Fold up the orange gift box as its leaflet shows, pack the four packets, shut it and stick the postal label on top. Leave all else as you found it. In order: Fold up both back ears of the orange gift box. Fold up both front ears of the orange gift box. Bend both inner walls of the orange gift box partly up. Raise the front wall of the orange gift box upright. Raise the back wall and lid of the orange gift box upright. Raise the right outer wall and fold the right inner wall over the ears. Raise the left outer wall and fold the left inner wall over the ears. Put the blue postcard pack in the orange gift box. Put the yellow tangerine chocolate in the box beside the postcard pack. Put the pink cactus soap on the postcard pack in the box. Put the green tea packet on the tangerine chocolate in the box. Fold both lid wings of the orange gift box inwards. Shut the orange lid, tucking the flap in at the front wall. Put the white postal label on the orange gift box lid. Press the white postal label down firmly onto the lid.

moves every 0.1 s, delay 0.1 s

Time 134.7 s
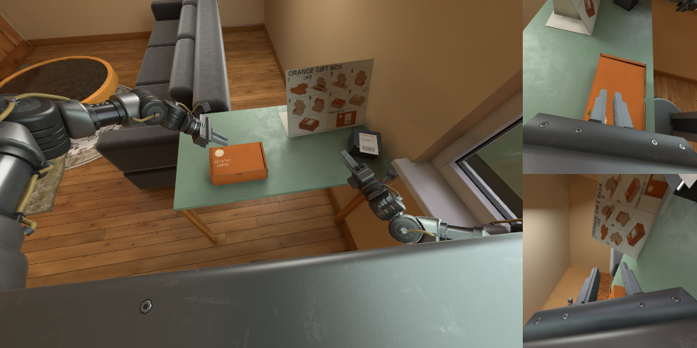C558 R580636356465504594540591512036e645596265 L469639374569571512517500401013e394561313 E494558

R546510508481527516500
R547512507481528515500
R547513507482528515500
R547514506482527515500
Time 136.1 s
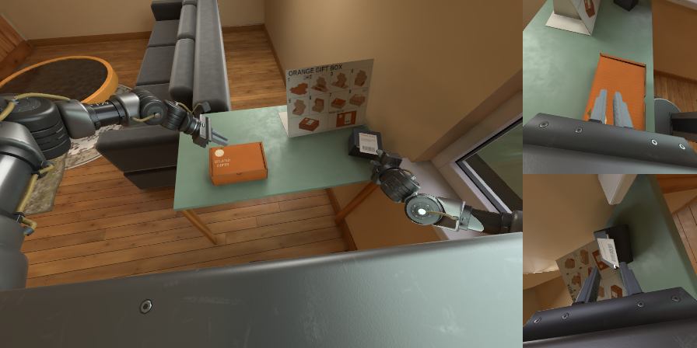C558 R615645361521547586489588455036e650586266 L469639374569571512517500401013e394561313 E494558

R504519516503499499500
R505524521504499499500
R505522522504500499500 L500500501
R506517524
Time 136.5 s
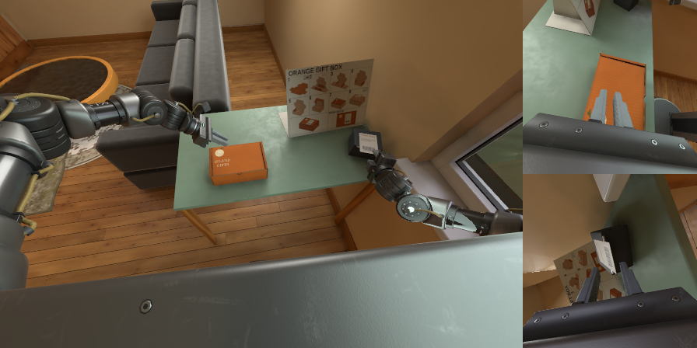C558 R616652367521543588490590458036e647591268 L469639374569571512517500401013e394561313 E494558

R506511526501500499500
R506505523
R504502517500500500464
R503498509
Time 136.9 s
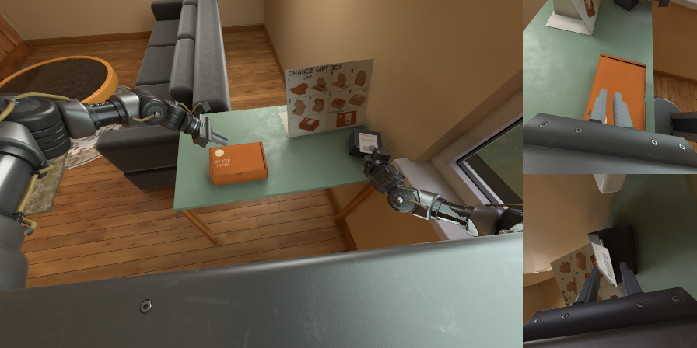C558 R619656377521541589491591460036e643597272 L469639374569571512517500401013e394561313 E494558

R501494503
R500495500
hold
hold
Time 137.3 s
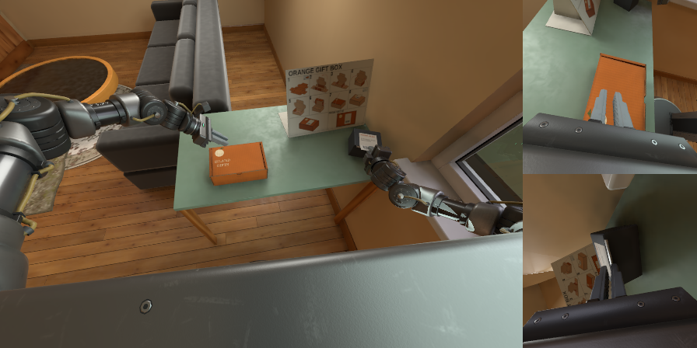C558 R619655379521541589490591460001e643596273 L469639374569571512517500401013e394561313 E494558

hold
hold
hold
R500489501
R500475502
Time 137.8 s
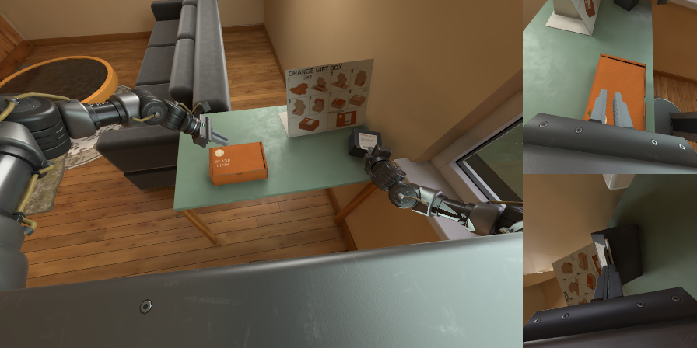C558 R619654379521541589491591460000e643596273 L469639374569571512517500401013e394561313 E494558

R500455504501499500500
R496446503
R481447501502497500500
R462459498503494500500e503490505
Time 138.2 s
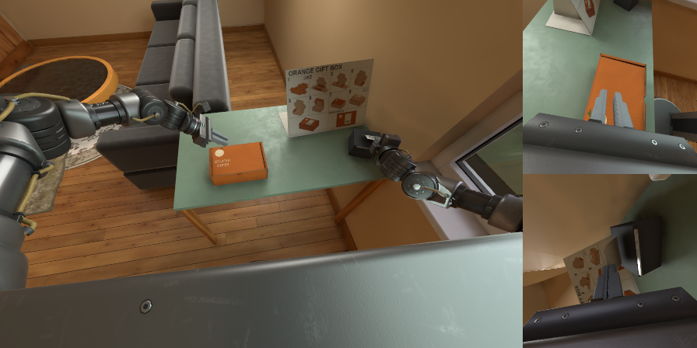C558 R618637380520540589491592461000e648588273 L469639374569571512517500401013e394561313 E494558

R447477495504491500500
R440490493505490500500
R437498491506489500500
R437501491507489500500
